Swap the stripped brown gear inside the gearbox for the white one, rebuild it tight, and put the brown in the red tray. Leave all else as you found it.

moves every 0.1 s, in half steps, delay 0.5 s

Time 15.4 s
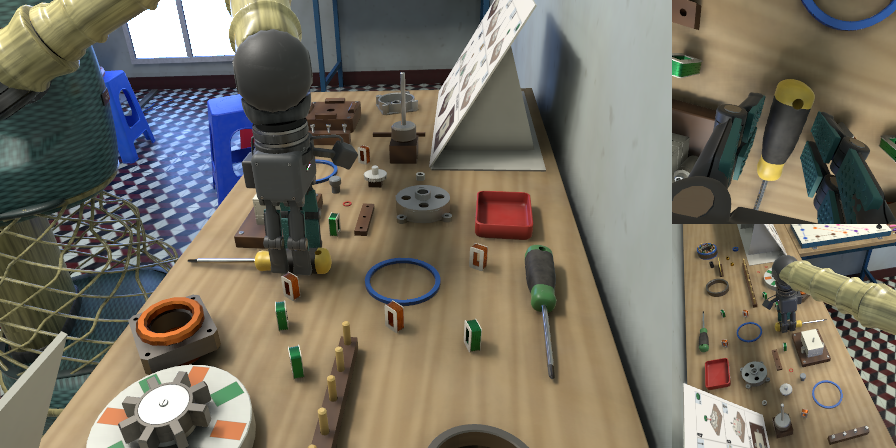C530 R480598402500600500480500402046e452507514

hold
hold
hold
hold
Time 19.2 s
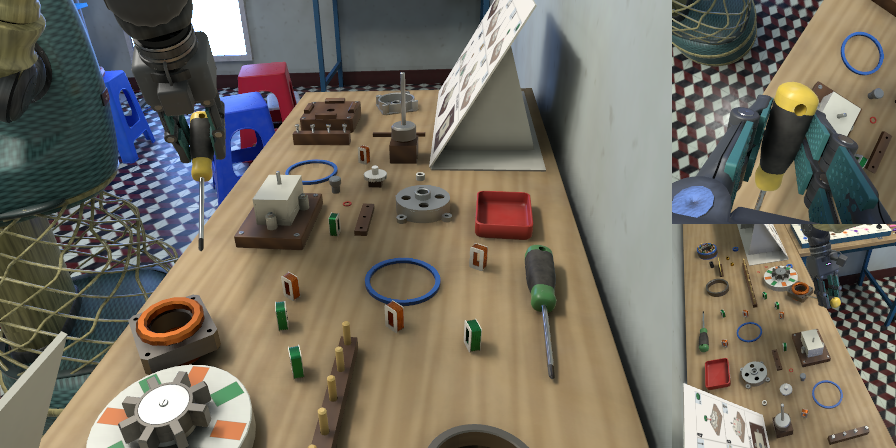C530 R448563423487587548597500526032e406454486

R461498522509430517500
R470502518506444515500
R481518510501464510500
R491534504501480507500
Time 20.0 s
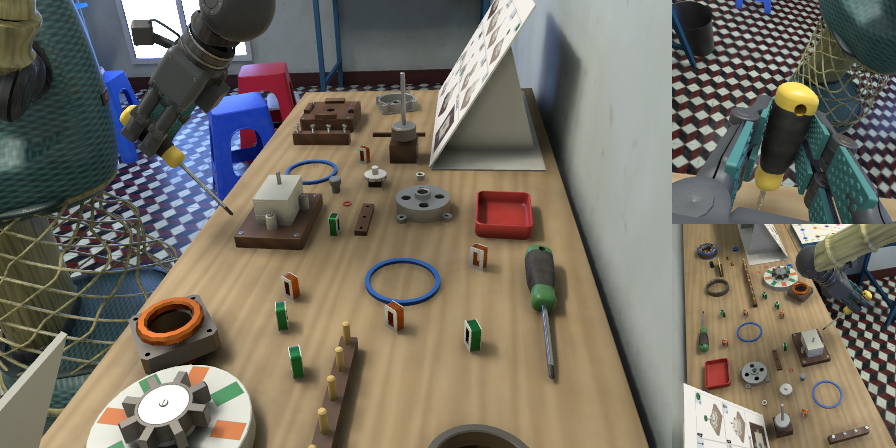C530 R431565433431570517523500597032e404452491

R515496497499500493500
R515490497498500487500
R520482497495500476500
R528478495492500468500
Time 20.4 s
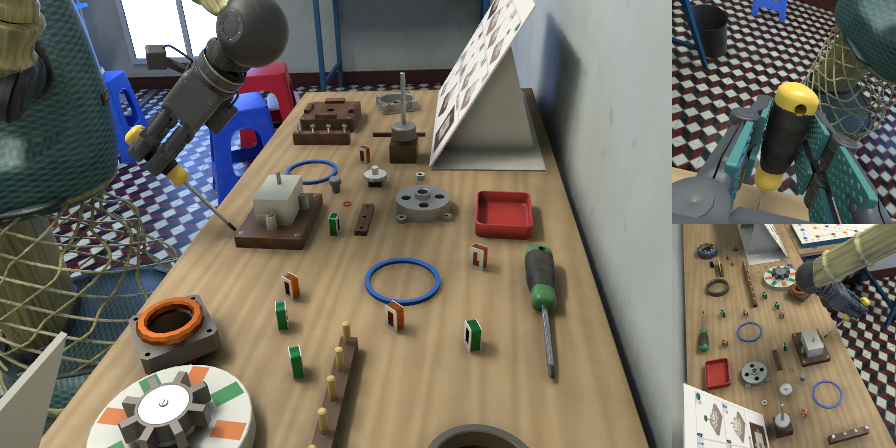C530 R432572432428568513519500598032e409456490

R531476494494500465500
R531478494494500465500
R532482495493500467500
R532482495493500467504
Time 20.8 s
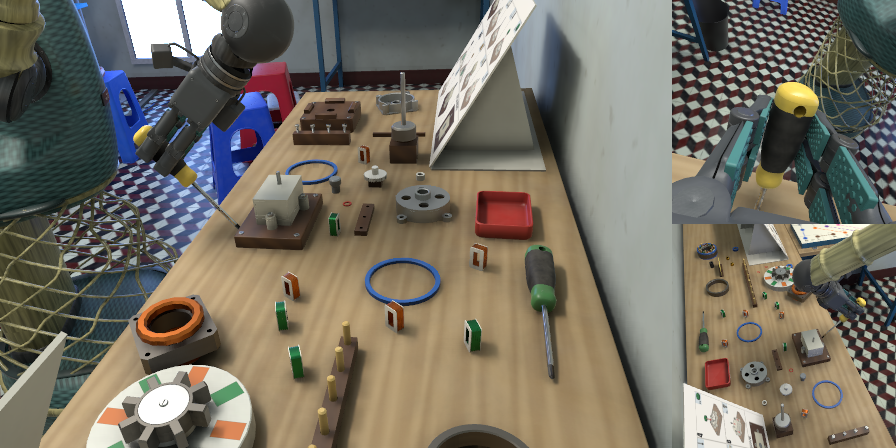C530 R436570432434574512519500598033e406454490

R535484494493500467500e455476507
R533486493493500464500e468482521
R535488494493500464500e477486533
R535490494492500466500e485490535
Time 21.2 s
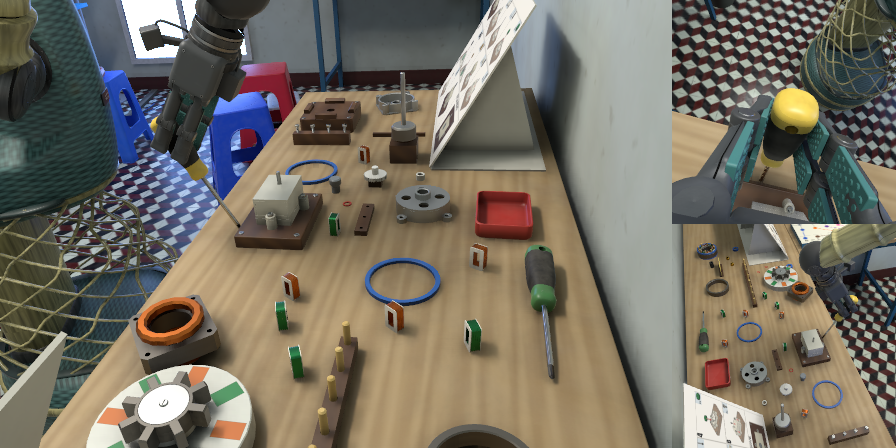C530 R443566430454589509519500598032e395447490

R533492493492500468500e486492529
R531496494493500471500e480490512
R523496496496500477500e478490499
R513498498497500485500e483492497
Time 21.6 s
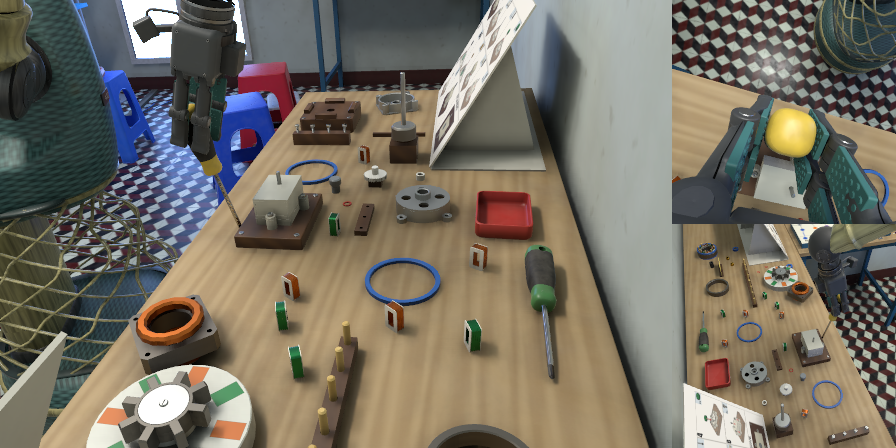C530 R450563429478597505519499598032e388443494

R502500501e493498505
R495498502499500497490e501500514
R495498502e503500511
Re503500504
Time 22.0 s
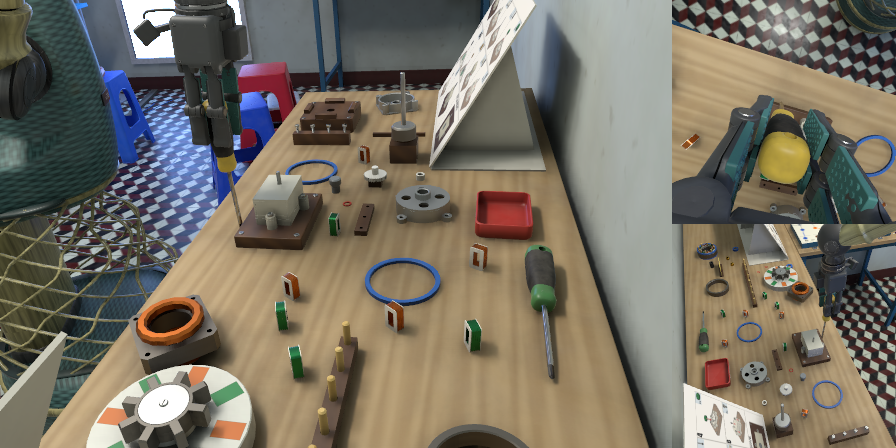C530 R456562428497600501519500598031e385441497

hold
hold
hold
hold
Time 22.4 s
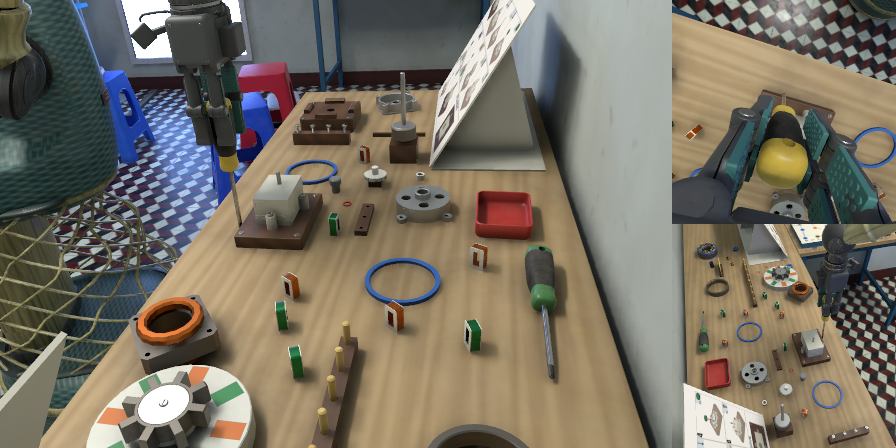C530 R456562428501600500519500598031e384441499

hold
R499484502
R499468502e502500526
R500444500e504500546
R502430501499502502500e507502557
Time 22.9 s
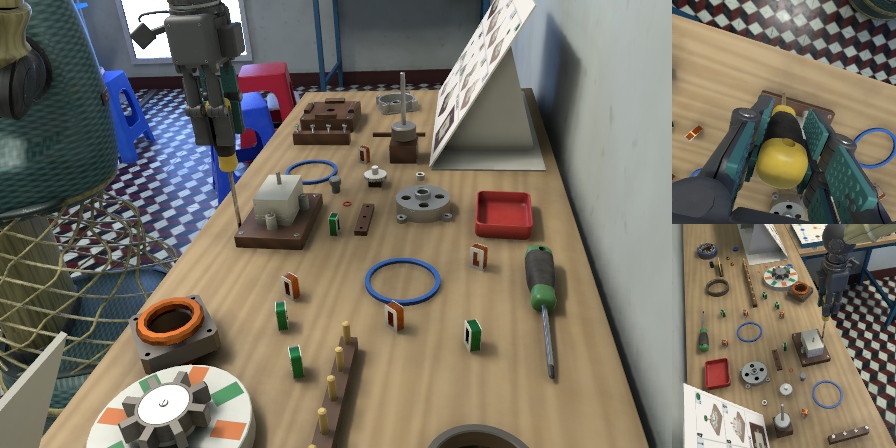C530 R456562428500600500519500598031e384441499

R502436501499512502500e519508561
R504454500500524500500e525512550
R511476501500546500500e537520545
R513492501500566500500e552528547
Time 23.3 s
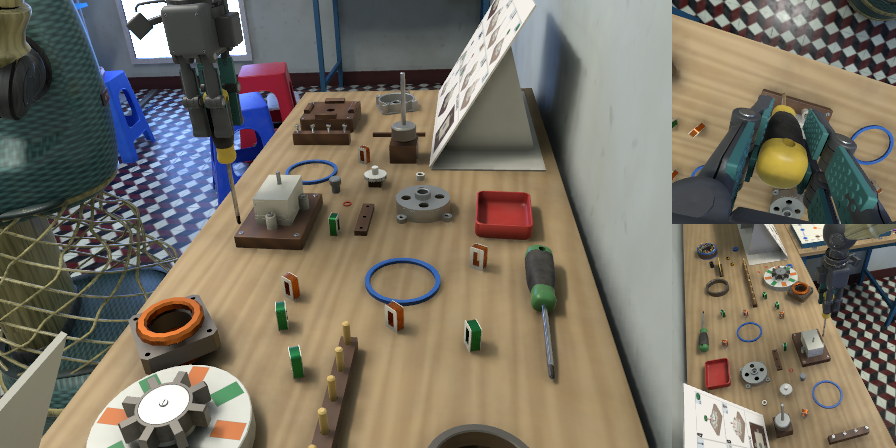C530 R456556428501600500519500598031e384441504

R517500503499580502500
R519500503499588502500
R517500503500590500500
R518498501500590500500e553540536
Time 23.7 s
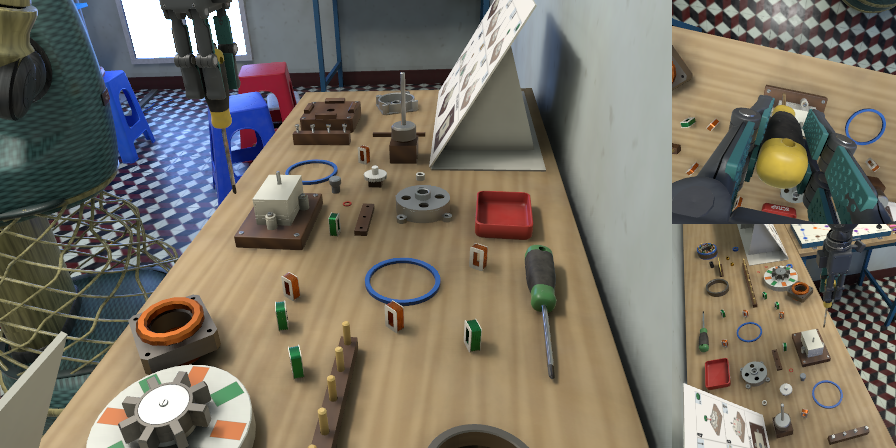C530 R457545428500600500537500593031e389443515

R518500501500592500500e552542534
R518500501499592502500e556548536
R518500501499592502500e558552536
R518500501498590499500e555554533
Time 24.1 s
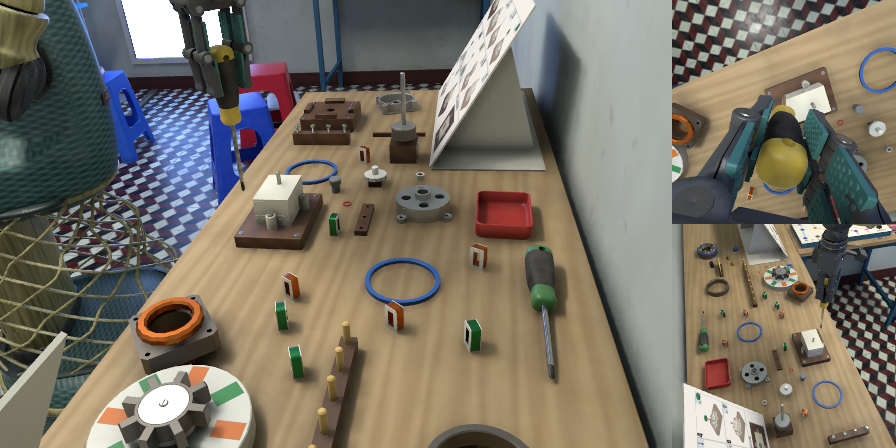C530 R461545428500600501585500553031e402452526

R517500503498590499500e552554531
R517498503500592500500e548554524
R520498502500592500500e547554522
R518500501500590500500e544554520
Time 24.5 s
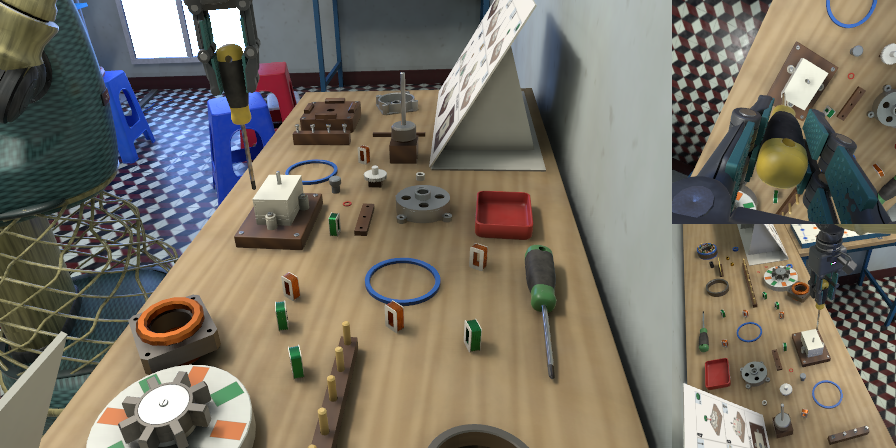C530 R465545428500600501599500486031e414462533

R517500503500588500500e541550516
R515500502500584500500e536548513
R513500501498570499500e529540509
R511500501500556500500e521532507
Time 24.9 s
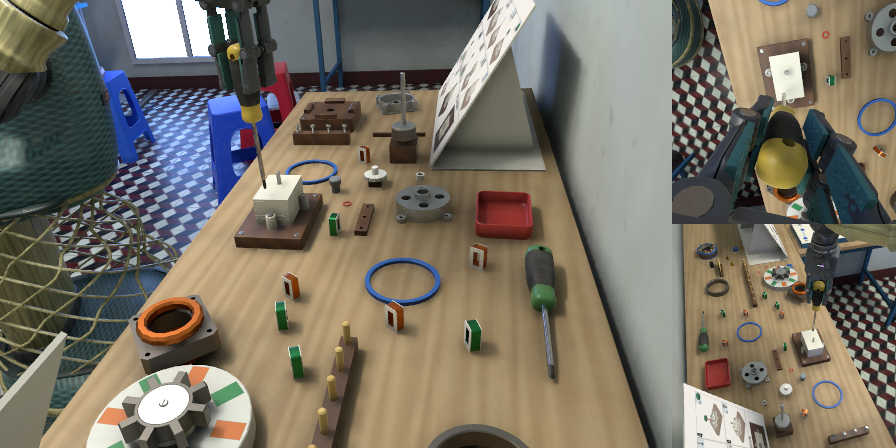C530 R469545429501600500568500427031e425473539

R506498501500538500500
R503498499500522500500
R502498501500510500500
hold
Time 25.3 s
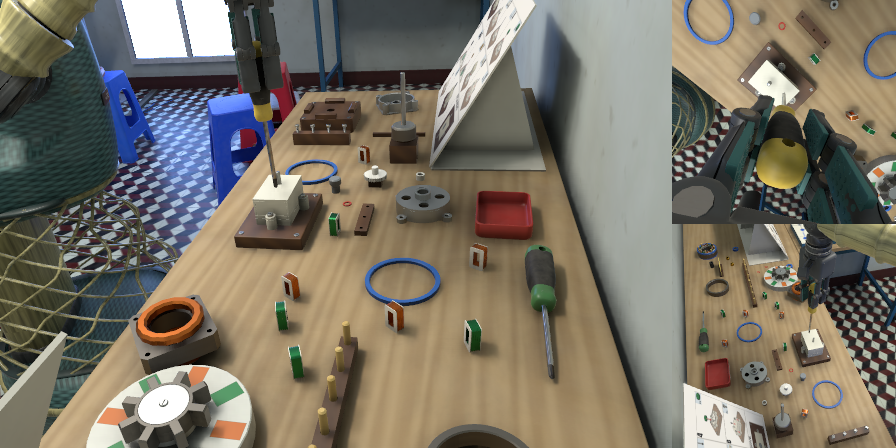C530 R473546429501600500515500401031e433484542

hold
hold
R492498507500502500500
R485498515
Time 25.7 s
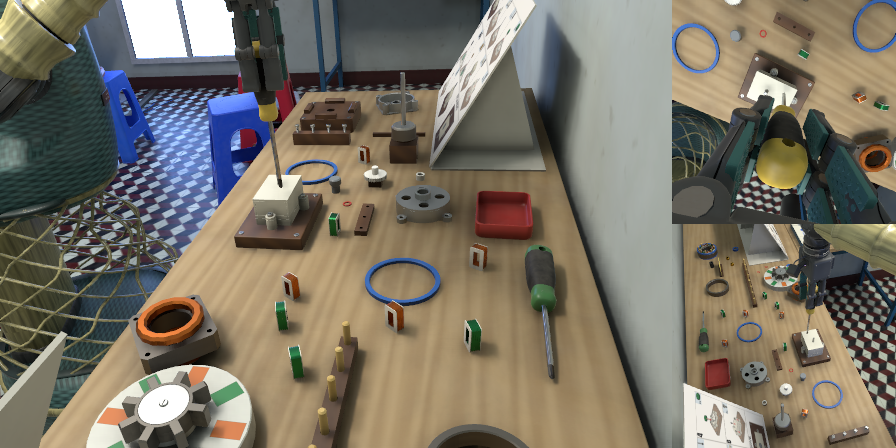C530 R474546429501600500494500400031e435487542

R475496529499504502500
R467494539
R466498536501504503500e488504539
R473506528501504503500
R484522516501504503500
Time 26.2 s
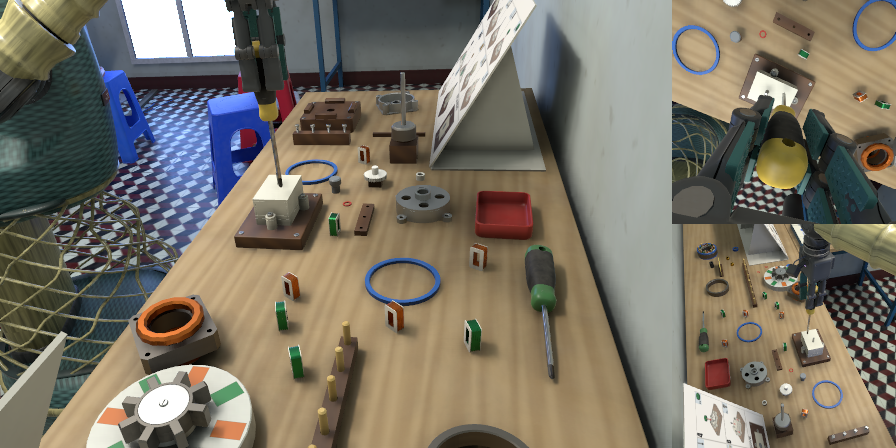C530 R473546430501600500493500400031e434486544

R493530508
R496526503
R499518502
R500508500
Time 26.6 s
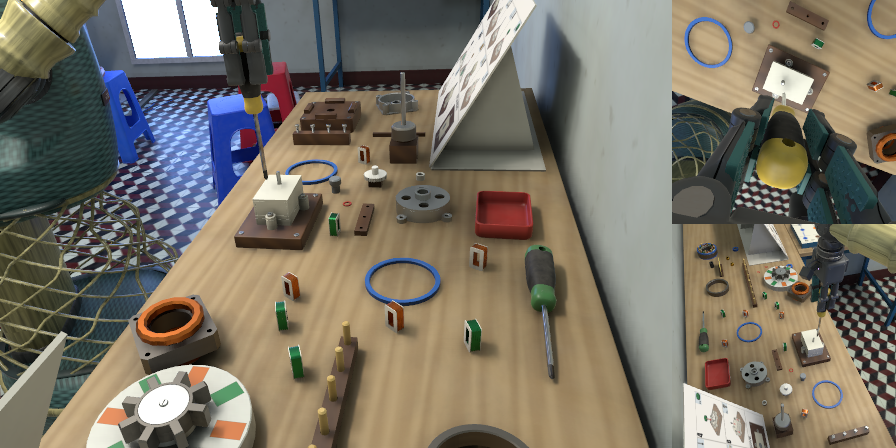C530 R466545437500600500491500400031e431487552

hold
R500498500
hold
hold
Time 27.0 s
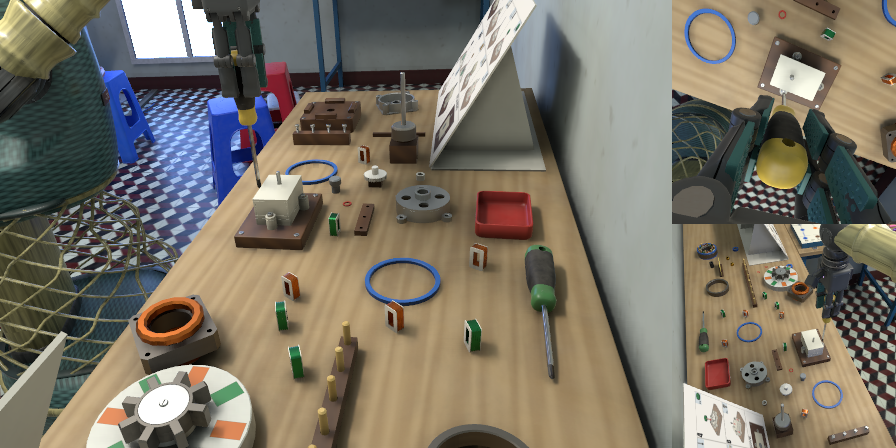C530 R465551438499600500489500401031e432489553

hold
R499508502500496500500
R498516503500482500500
R498512503500444500500e487482499
R498508503500406500500e472460493
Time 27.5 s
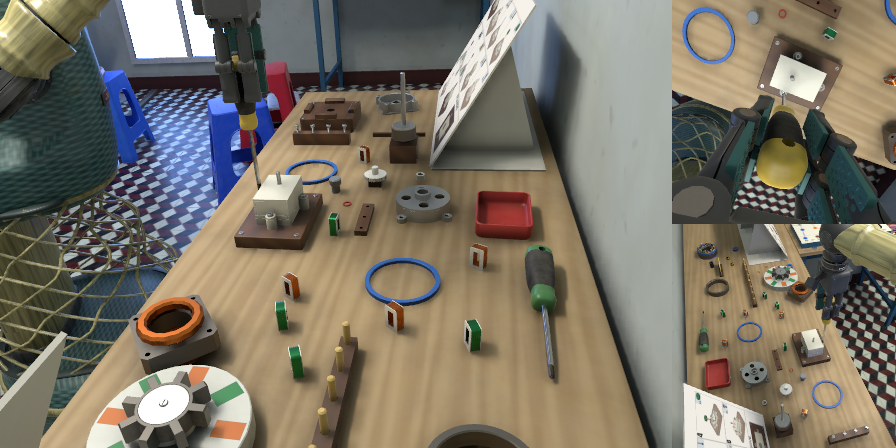C530 R465552438499600500490500401031e432489553

R498508503500388500500e461446488
R498508503502386501500e456438480
R497508501502384501500e453436474
R497508501502384501500e448434469
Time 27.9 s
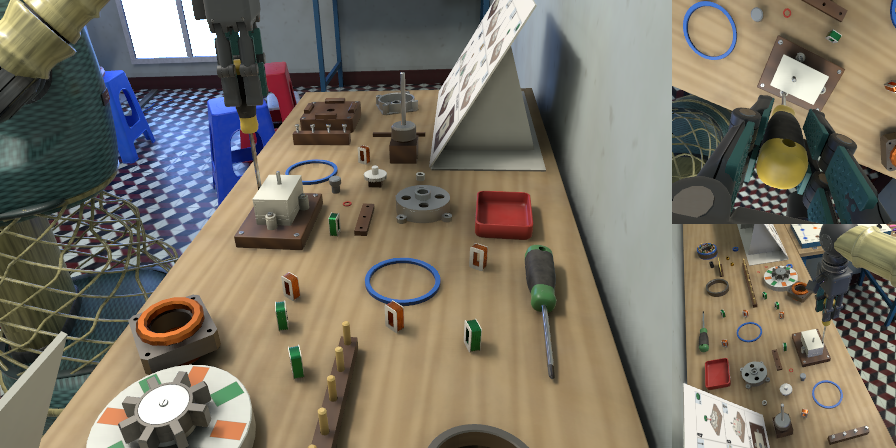C530 R465553439499600499509499400031e430487554

R496508503503384499500e445434463
R496508503502384501500e442432456
R495508502502384501500e441432446
R496508500503384502500e438434438
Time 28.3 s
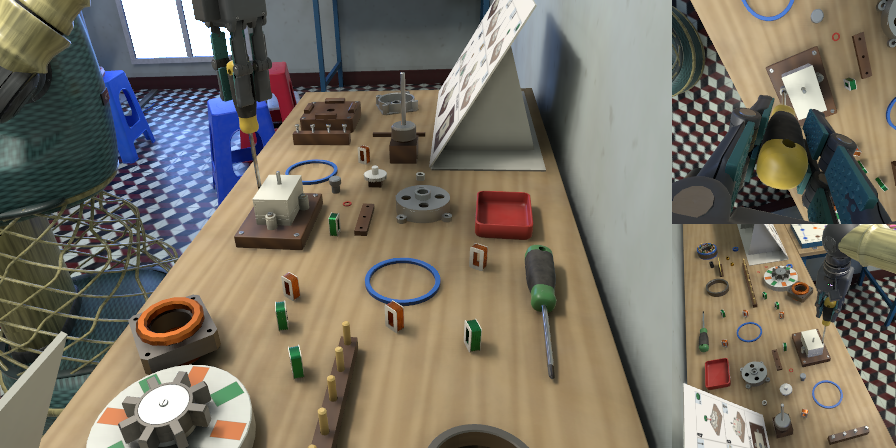C530 R464553439499600497580499440031e421475550

R496508500503384502500e437436428
R496508500502384501500e433438422
R494508499502384501500e431442414
R495510497503384502500e433448403
